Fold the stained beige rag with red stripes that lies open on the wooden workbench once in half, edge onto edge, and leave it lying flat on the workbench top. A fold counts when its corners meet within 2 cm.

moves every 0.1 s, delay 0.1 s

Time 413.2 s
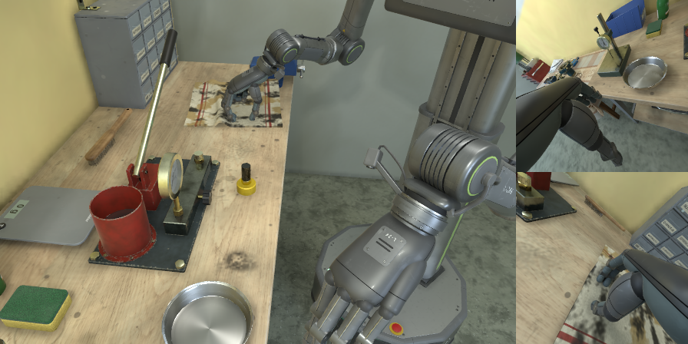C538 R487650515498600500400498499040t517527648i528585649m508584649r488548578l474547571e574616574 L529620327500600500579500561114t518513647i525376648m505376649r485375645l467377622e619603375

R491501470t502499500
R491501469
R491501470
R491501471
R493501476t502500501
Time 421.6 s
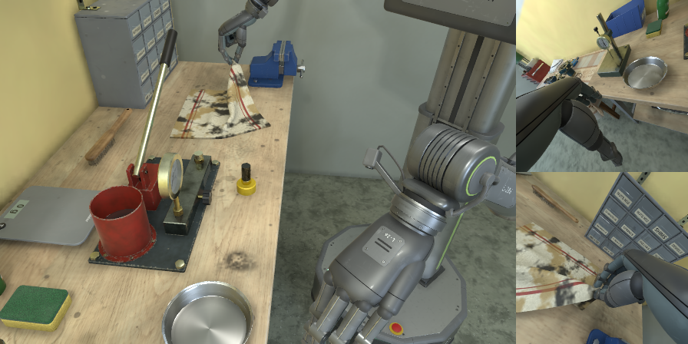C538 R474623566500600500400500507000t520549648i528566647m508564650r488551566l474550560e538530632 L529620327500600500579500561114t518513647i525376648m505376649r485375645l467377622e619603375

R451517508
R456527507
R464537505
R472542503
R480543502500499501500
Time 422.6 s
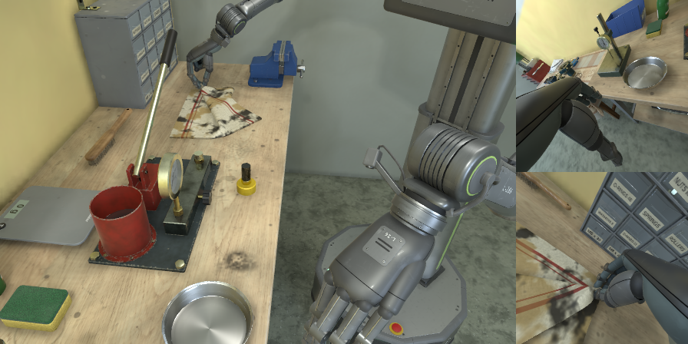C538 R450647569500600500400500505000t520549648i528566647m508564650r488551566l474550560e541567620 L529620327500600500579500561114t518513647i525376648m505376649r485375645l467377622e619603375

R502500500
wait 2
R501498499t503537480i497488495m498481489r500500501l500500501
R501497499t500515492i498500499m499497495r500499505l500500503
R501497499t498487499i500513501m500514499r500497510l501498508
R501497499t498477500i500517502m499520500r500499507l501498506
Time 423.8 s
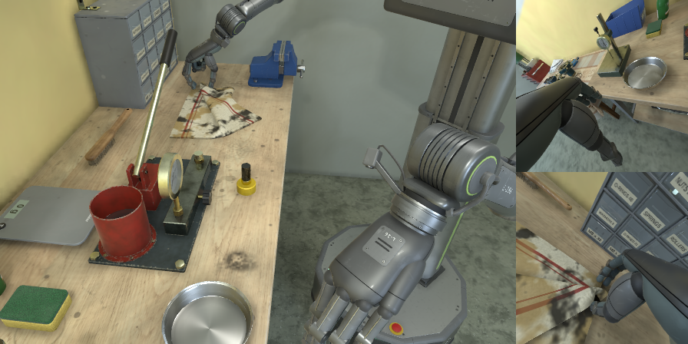C538 R450646569500600500400500504042t518526648i528586649m507586649r488549577l474548569e540564621 L529620327500600500579500561114t518513647i525376648m505376649r485375645l467377622e619603375

R516467492500489501500t500501500i500499500l500499501
R526468480500487500500
R535475469500485500500l501499501
R541483461500484500500
R543489458499483500500
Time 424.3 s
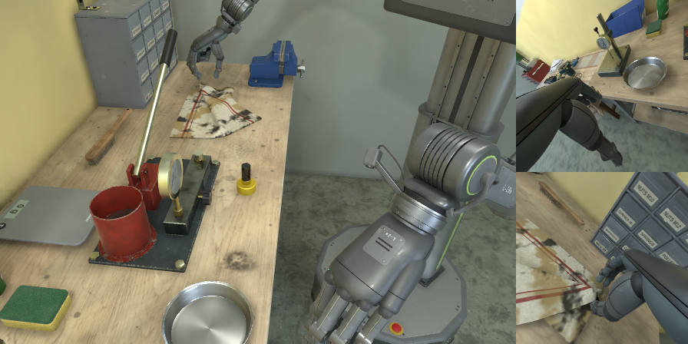C538 R460634561499600500401499485040t518527648i528585649m507585649r488548578l474547570e540551627 L529620327500600500579500561114t518513647i525376648m505376649r485375645l467377622e619603375

R544494456499483500500
R544497456499483499500
R543499456500483499500
R543499455500483500500
R543501455499483500500
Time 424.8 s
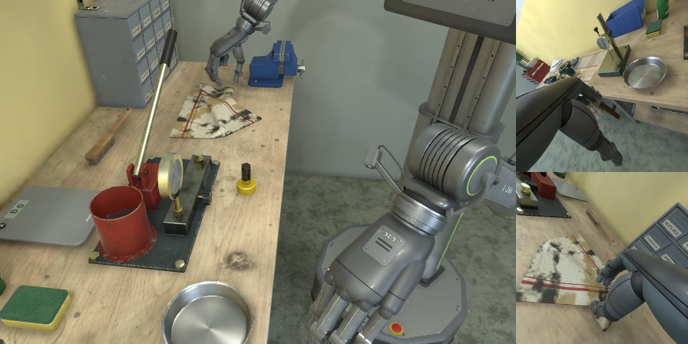C538 R478632542499600500408499460040t518527648i528585649m507585649r488548578l475547571e548565624 L529620327500600500579500561114t518513647i525376648m505376649r485375645l467377622e619603375

R543504456499483500500
R541510458499483499500
R537517461499484499500
R526524473500486500500
R514527486500489500500
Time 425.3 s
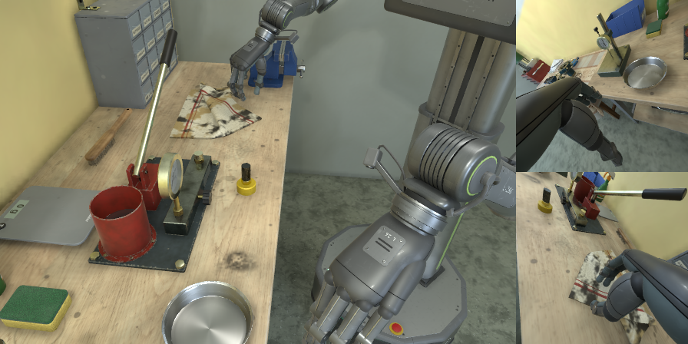C538 R495636523499600499421498439040t518527648i528585649m507585649r488548578l475547571e563589611 L529620327500600500579500561114t518513647i525376648m505376649r485375645l467377622e619603375

R505520496500493500500
hold
hold
hold
hold
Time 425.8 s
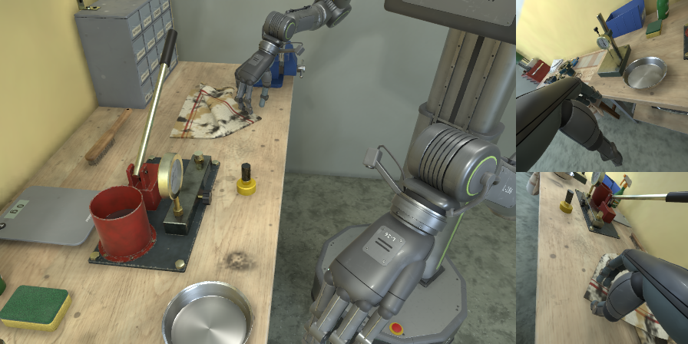C538 R497643521499600499426498432040t518527648i528585649m507585649r488548578l475547571e567592609 L529620327500600500579500561114t518513647i525376648m505376649r485375645l467377622e619603375

R501510499500499500500
R500520499
R500522499
R501516499500499500500
R501508500
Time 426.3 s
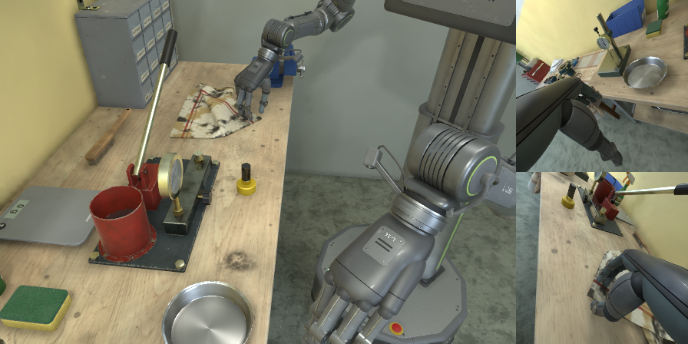C538 R497650521499600499427499431040t518527648i528585649m507585649r488548578l475547571e570596605 L529620327500600500579500561114t518513647i525376648m505376649r485375645l467377622e619603375

R501503500
hold
hold
R501502500t500501500i501499500m500499501
R500502499t500504500i500496500m500496500
R499501498
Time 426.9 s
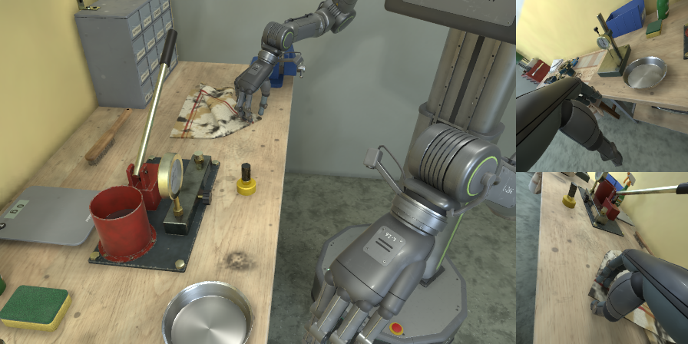C538 R496650520498600499428498431036t518528648i528582649m507582649r488548578l475547571e570596605 L529620327500600500579500561114t518513647i525376648m505376649r485375645l467377622e619603375

R499501498t500504500i500496500m500496500
R499502499t500504500i500496500m500496500
R499502499t500504500i500496500
R500501499t500504500m500497500
R500501499t500504500i500497501m500497501
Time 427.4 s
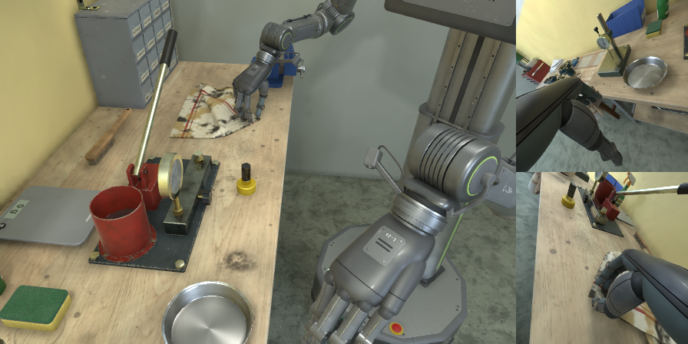C538 R495650519498600499428498431024t518534648i528576649m507576648r488548578l475547571e569597604 L529620327500600500579500561114t518513647i525376648m505376649r485375645l467377622e619603375

R499501499t500504500i501497500m500497501
R499502498t500504500i501496500m500496500
R499502498t500504500i500495500m500496500
R499502498t500504500m500496500
R499502499t500505500i500497501m500497501
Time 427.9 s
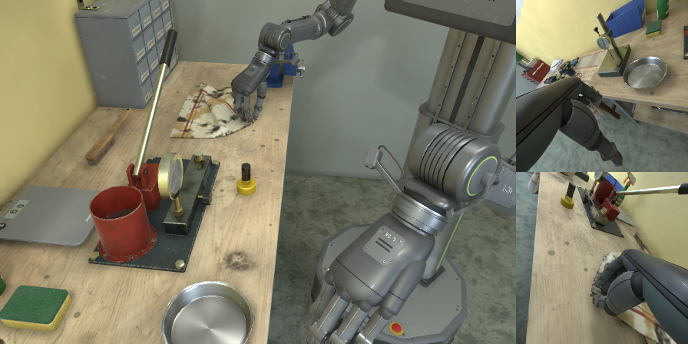C538 R494650518498600499428498431013t518539648i528569649m507570648r488548578l475547571e568598602 L529620327500600500579500561114t518513647i525376648m505376649r485375645l467377622e619603375

R499502499t500505500i500496501m501496501
Rt500506500i500496501m501496501
Rt500506500i500495500m500496500
Rt500507499i500494499m500495500
R502502501t500508499i500493499m500495500
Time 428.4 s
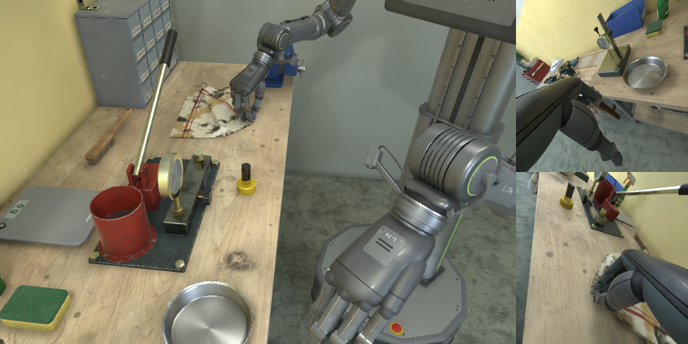C538 R493650517498600499428498431002t518543649i528563650m508564649r488548578l475547571e567598602 L529620327500600500579500561114t518513647i525376648m505376649r485375645l467377622e619603375

R500496503t500503499i500499499m500495500
R496488504t501503499i500499500
R490478506t502519494i498491497m499493496r500500499l500500499
R486471505t504534485i496483493m498486491r500500496l500500497
R489477504t506541478i494479490m498482488l501500497
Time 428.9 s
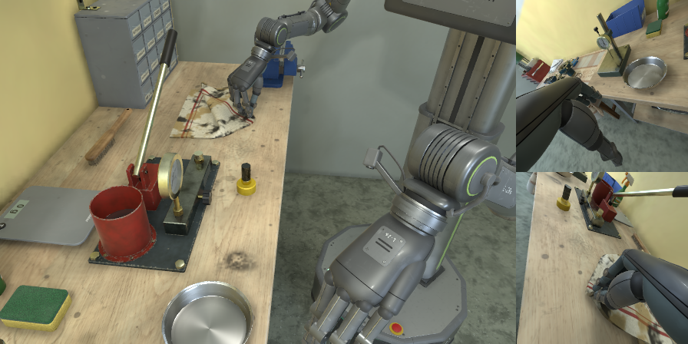C538 R490644519499600499427499431000t518551647i529558649m508559648r488548577l475547569e560593606 L529620327500600500579500561114t518513647i525376648m505376649r485375645l467377622e619603375

R495487501t505539479r500500496l501501497
Rr500500497l501501497
Rr500500497l501501497
Rt505529486i496486493m499487493r500500497l500500497
Rt505528487r500501497l500500497
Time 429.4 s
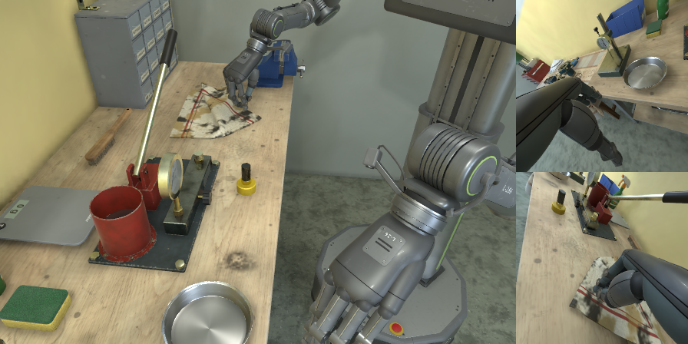C538 R489641519499600499428499431000t517553647i527559649m508559648r489548572l475548564e557590608 L529620327500600500579500561114t518513647i525376648m505376649r485375645l467377622e619603375

Rt504525488i497488494m498489494r500501497l500501498
Rt501512494i500494497m496496497r499501497l500501497
Rt503513494i500493497m498495497r499501497
Rt504516492i499491496m500493496
R504499501t502508495i500498498m500499498r500500501l500500501
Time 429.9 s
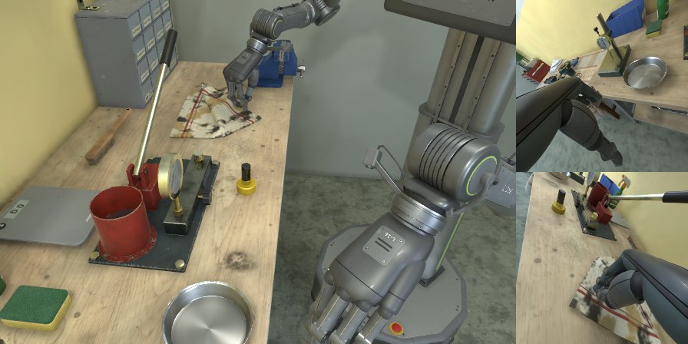C538 R489641519499600499428499431000t518553646i528560649m506559648r488550567l474549561e557590608 L529620327500600500579500561114t518513647i525376648m505376649r485375645l467377622e619603375

R507500501t501488500i503513502m501515502r500499505l501499504
R510501502t500472502i503523502m500523503r500498509l501498508
R512502502t500471503i501522502m499519502l500499505
R513502502i499515499m501514500r500500505l500499503
R513502502t500494500i498506499r500500503l500500502
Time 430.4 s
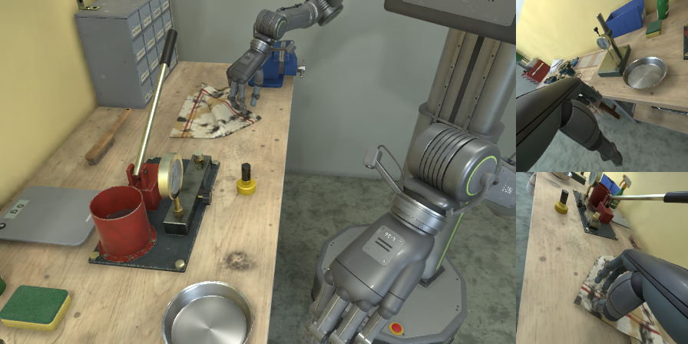C538 R492642520499600499427498431039t518526647i531584650m505582650r488548576l474547568e561591609 L529620327500600500579500561114t518513647i525376648m505376649r485375645l467377622e619603375

R513502502t500499500
R512502502i499500500m501501500l500500502
R511501502r500500501l501500502
R509501501t500501501i499499500
Rm500499500
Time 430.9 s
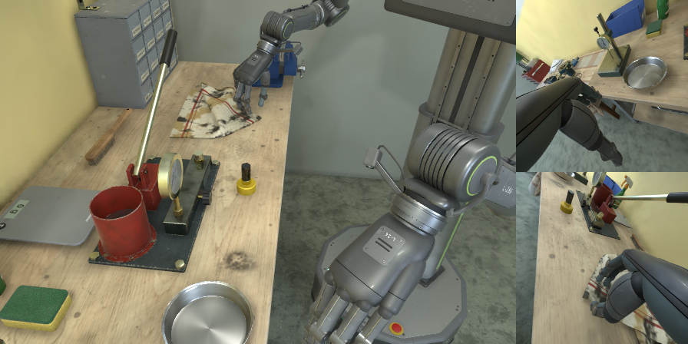C538 R497643521499600499428499431043t518525648i529586650m507586650r488548579l475547571e566592609 L529620327500600500579500561114t518513647i525376648m505376649r485375645l467377622e619603375

Rt500502500
Rt500501500
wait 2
R501510500500499500500
R500520500
R500523500
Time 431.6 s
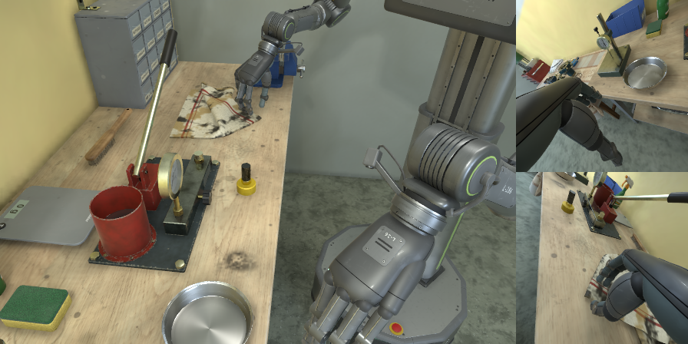C538 R497645521499600499428499431041t518527648i528585650m507585650r488548579l475547571e568594607 L529620327500600500579500561114t518513647i525376648m505376649r485375645l467377622e619603375

R500517500500499500500
R501508500
hold
R502503501500500500500i500501500m501501500
hold
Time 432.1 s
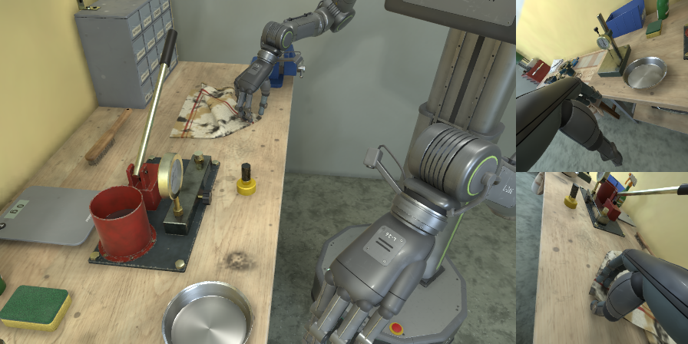C538 R497650521498600498429498430040t518527648i528584649m507584649r488548579l475547571e570595606 L529620327500600500579500561114t518513647i525376648m505376649r485375645l467377622e619603375

hold
R501502500t500501500i501500500
R500502499t500504500i501496500m500497500
R499502498t500505500m500496500
R498502498t500505500i500496500m500496501
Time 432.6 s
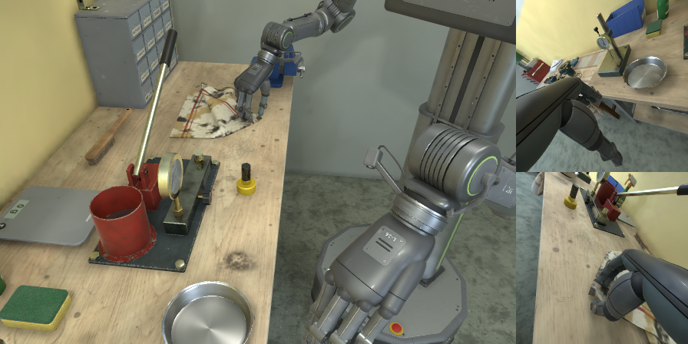C538 R496650520498600498429497430035t518529648i528581649m508581648r488548579l475547571e570596605 L529620327500600500579500561114t518513647i525376648m505376649r485375645l467377622e619603375

R499502499t500505500i500496500m500496501
R499502499t500505500i500496501m500496501
R499502499t500505500i500496500m500496500
R499502499t500505500i500495500m500495500
R499502499t500505500i500495500m500495500
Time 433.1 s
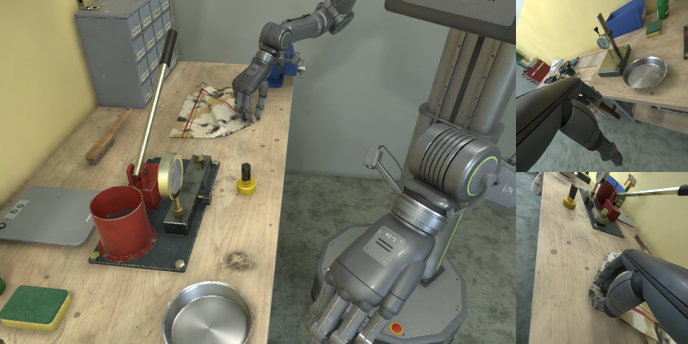C538 R495650519498600498429497430021t518536648i528574649m507574649r488548579l475547571e569597604 L529620327500600500579500561114t518513647i525376648m505376649r485375645l467377622e619603375

R499502499t500505499m500496500
R499502499t500505500i500495500m500496500
R499502499t500505500i500495500m500496500
R499502499i500495500m500496500
Rt500505500i500495500m500496501
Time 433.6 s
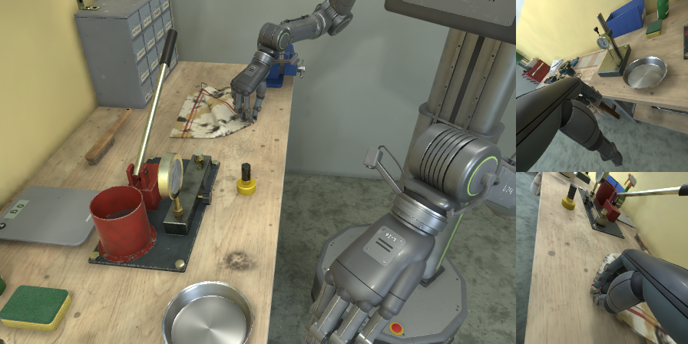C538 R494650518498600498429497430007t518542648i528567649m507567649r488548579l475547571e567598603 L529620327500600500579500561114t518513647i525376648m505376649r485375645l467377622e619603375

R500502500t500506500i500495500m500496501
Rt500506499i500495500m500496500
Rt500508499i500494500m500495500
Rt500504499m500495500
R500496503i500500499m500495500
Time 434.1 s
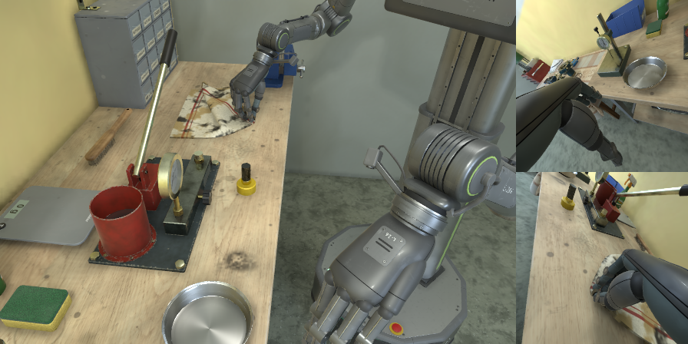C538 R493650517498600498429497430000t518543649i529561650m508562650r488548579l475547571e567598602 L529620327500600500579500561114t518513647i525376648m505376649r485375645l467377622e619603375

R496488504t501513496i498495498m499496498r500500499
R490478506t503529489i496487495m499489493r500500497l500500497
R487471505t505542480i494480491m498482488r500500496
R490477504t506545477i494478490m498480488l501500497
R495487502r500500496l501501497
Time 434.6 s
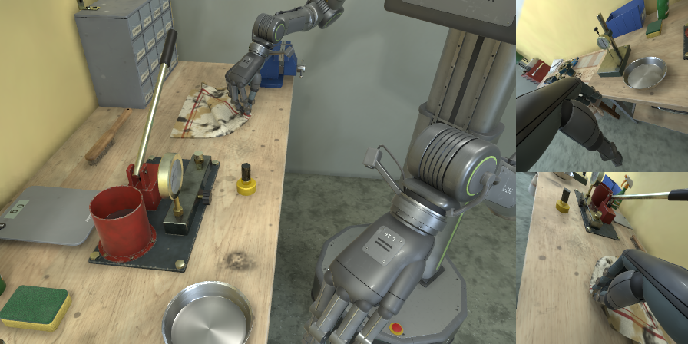C538 R489642519499600499429498430000t518547648i529559649m507560649r488547575l475547568e558591608 L529620327500600500579500561114t518513647i525376648m505376649r485375645l467377622e619603375

Rl501501497
Rr500500497l500500497
Rr500501497l500500497
Rr500501497
R496493501499503500500r500501497l500501497
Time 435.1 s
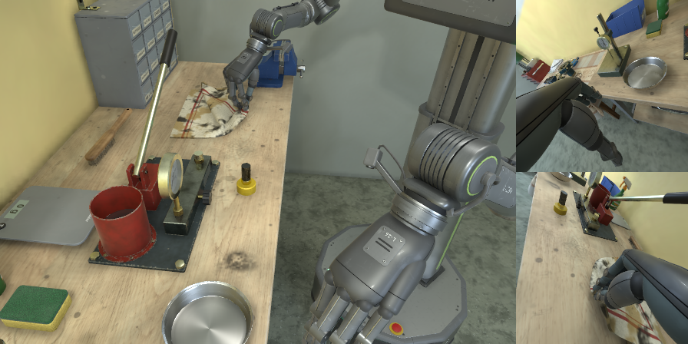C538 R489641519499600499429498430000t517547648i528560650m507560649r488548570l475548563e557590609 L529620327500600500579500561114t518513647i525376648m505376649r485375645l467377622e619603375

R487483502497507499500r500501497
R477472498495512498500
R470465493494516497500r499502498l500501499
R463465486493519497500
R457470482492520497500l500501499
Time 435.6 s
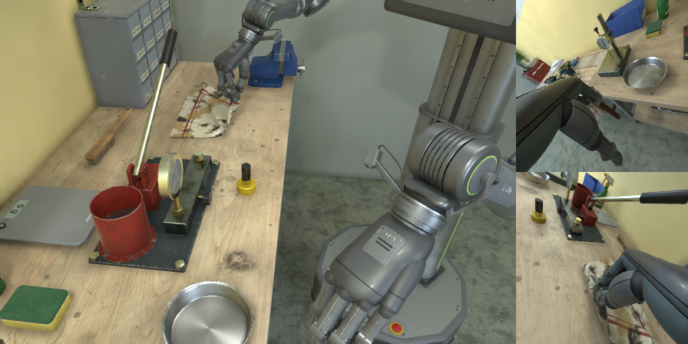C538 R478630517502600491417496444000t517548648i528560650m507560649r488550567l474549561e543582610 L529620327500600500579500561114t518513647i525376648m505376649r485375645l467377622e619603375

R453480479492520497500r500501499
R450491479492520497500
R451505479492520497500
R454517480492520498500r500501500
R462530480493520498500
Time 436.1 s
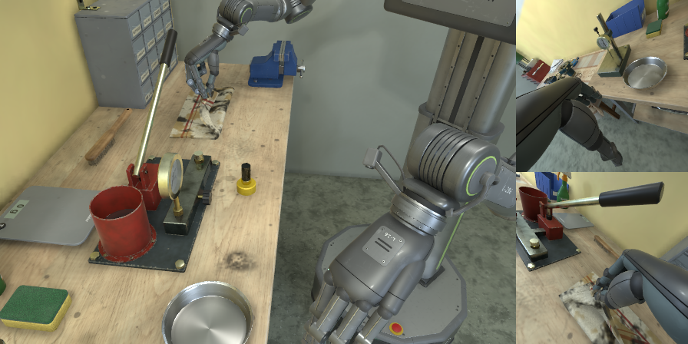C538 R456628508503598478404496473000t517548648i528560650m507560649r488551566l474550560e531589596 L529620327500600500579500561114t518513647i525376648m505376649r485375645l467377622e619603375

R471539480493520498500
R480541478493519497500
R488537475493517498500
R493528476495514499500
R497521480497511499500
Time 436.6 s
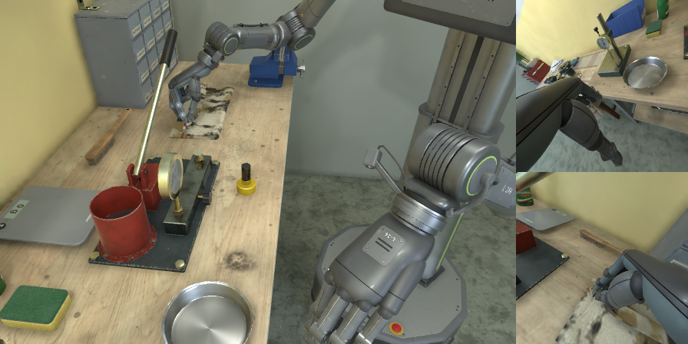C538 R446644498500595467400500500000t516548648i528560650m507560649r488551566l474550560e534605576 L529620327500600500579500561114t518513647i525376648m505376649r485375645l467377622e619603375

R500513487498507500500
hold
hold
hold
hold
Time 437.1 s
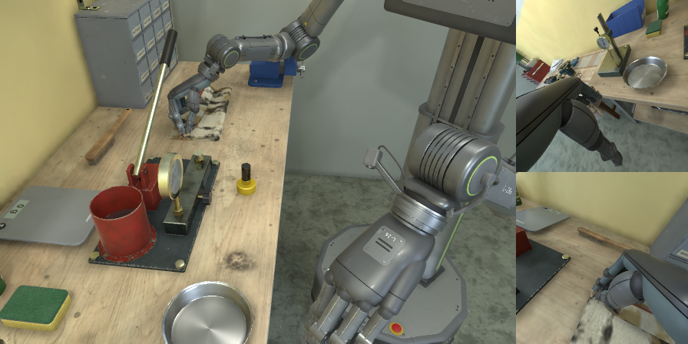C538 R445647494498594466400500506000t516548648i528560650m507560649r488551566l474550560e536608571 L529620327500600500579500561114t518513647i525376648m505376649r485375645l467377622e619603375

R501498500t506537481i495482492m499485490r500500501l500500501
R501497500t504515492i499499498m500500496r500499502l500499502
R500496500t501489499i500517500m500518500r500499506l501498506
R500496500t500478501i500525501m499521501r500498507l501497509
R498496500t501474502i499523500m500522502
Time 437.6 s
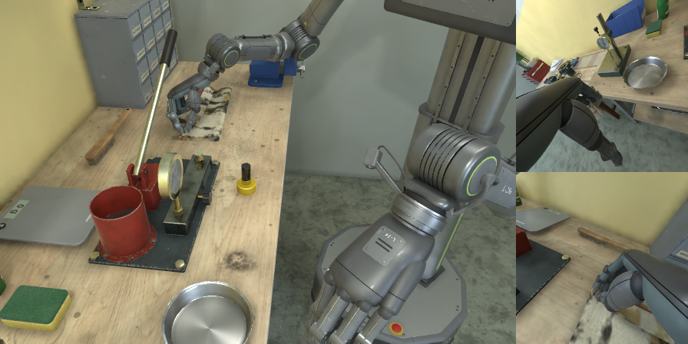C538 R445646494498594466400500506016t518540647i529574650m507575648r488550572l474547566e535608571 L529620327500600500579500561114t518513647i525376648m505376649r485375645l467377622e619603375

R497497500t500485501i499512499m500511501l501499505
R494498501t500496500i498503499m500503500r500500502
R491498501t500501500r500500502
R487499503i500499500r500500502
R485499503r500500502
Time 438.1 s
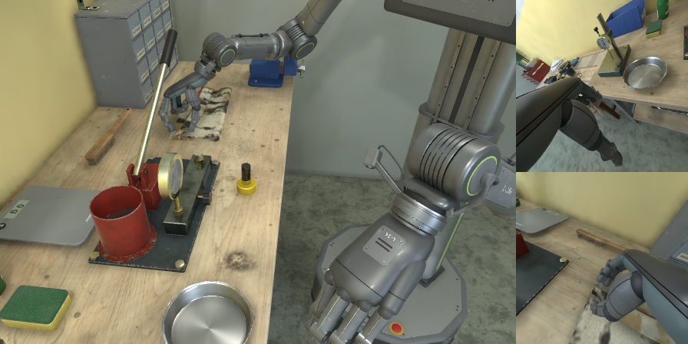C538 R441646495498594466400500506041t518526648i528585649m507585649r488549576l475546571e532606571 L529620327500600500579500561114t518513647i525376648m505376649r485375645l467377622e619603375

R484500505r500499502
R483500506
R483499507
R485498507
R488496507
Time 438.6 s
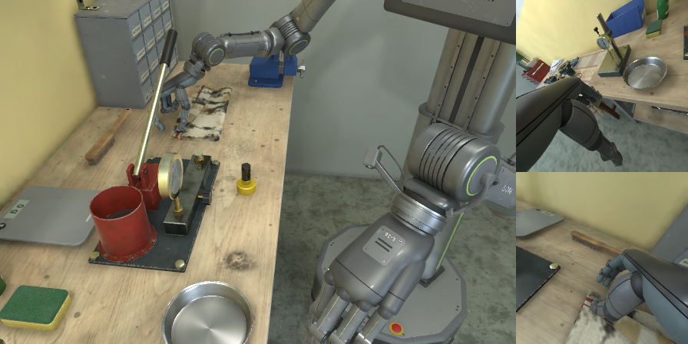C538 R434646497498594466400500506041t518527648i528585649m507585649r488548578l475546571e527603571 L529620327500600500579500561114t518513647i525376648m505376649r485375645l467377622e619603375

R492493506
R500487506501499500500
R508481508502497500500
R519476513504497500500
R530475519505497499500
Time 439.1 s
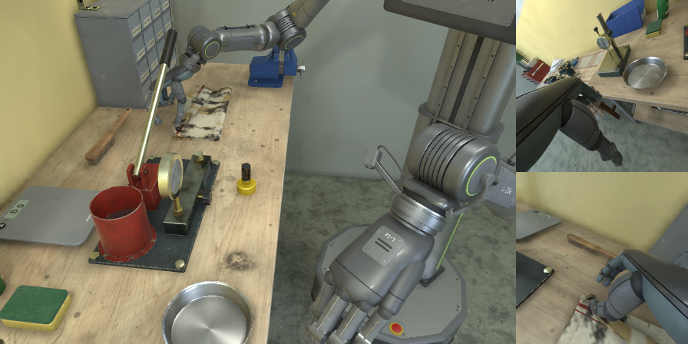C538 R434641501499595468400500503040t518527648i528585649m507585649r488548578l475546571e525600576 L529620327500600500579500561114t518513647i525376648m505376649r485375645l467377622e619603375

R539477525507498499500
R544479529507499499500
R545481533507499499500
R544482536507499499500
R542482538507501499500
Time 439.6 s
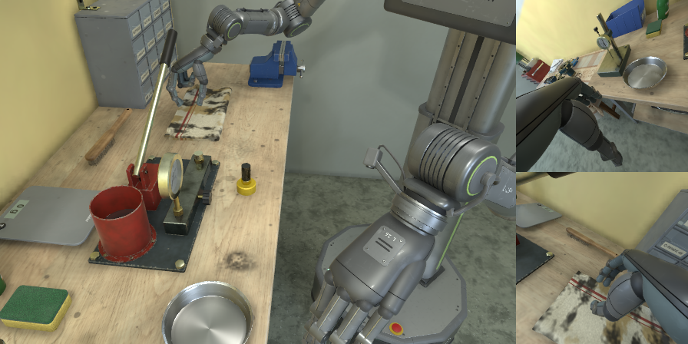C538 R452632514500597478400500502040t518527648i528585649m507585649r488548578l475546571e532592594 L529620327500600500579500561114t518513647i525376648m505376649r485375645l467377622e619603375

R541481540508503499500
R540481540508505499500
R540481541508505499500
R539481541507506499500
R539480542507506499500
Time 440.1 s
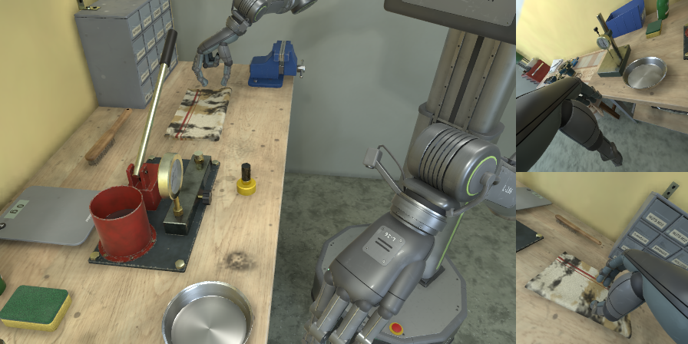C538 R469624533499599489400500508040t518527648i528585649m507585649r488548578l475546571e538577612 L529620327500600500579500561114t518513647i525376648m505376649r485375645l467377622e619603375

R539480541507506499500
R537481540507506499500
R532484534507505499500
R526487527506504499500
R516492516
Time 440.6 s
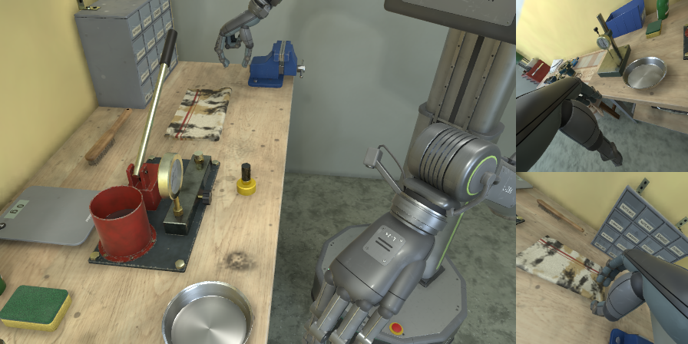C538 R484617549499600498401500517040t518527648i528585649m507585649r488548578l475546571e541554626 L529620327500600500579500561114t518513647i525376648m505376649r485375645l467377622e619603375

R508496508
hold
hold
hold
hold
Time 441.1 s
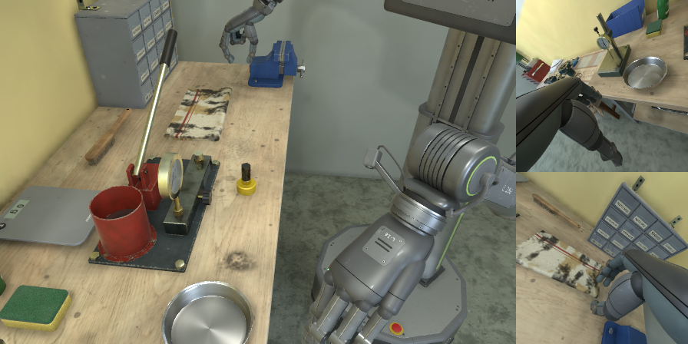C538 R485616551500600500402500517040t518527648i528585649m507585649r488548578l475546571e541550628 L529620327500600500579500561114t518513647i525376648m505376649r485375645l467377622e619603375

hold
hold
hold
hold
hold
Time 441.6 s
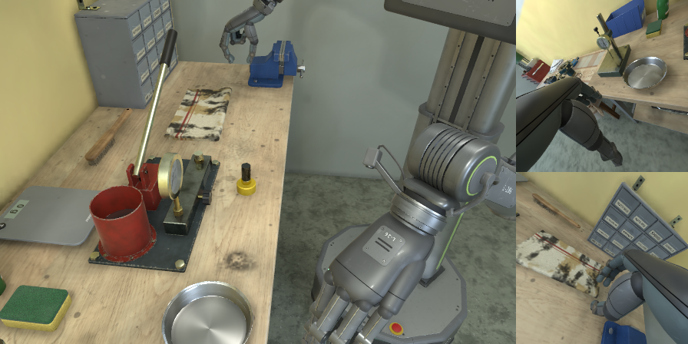C538 R485616551500600500402500517040t518527648i528585649m507585649r488548578l475546571e541550628 L529620327500600500579500561114t518513647i525376648m505376649r485375645l467377622e619603375

hold
hold
hold
hold
hold
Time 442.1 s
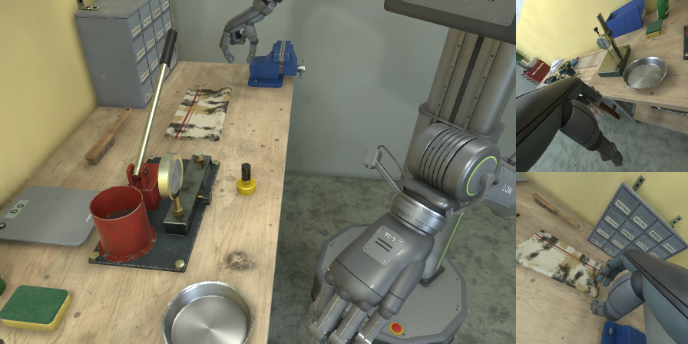C538 R485616551500600500402500517040t518527648i528585649m507585649r488548578l475546571e541550628 L529620327500600500579500561114t518513647i525376648m505376649r485375645l467377622e619603375

done
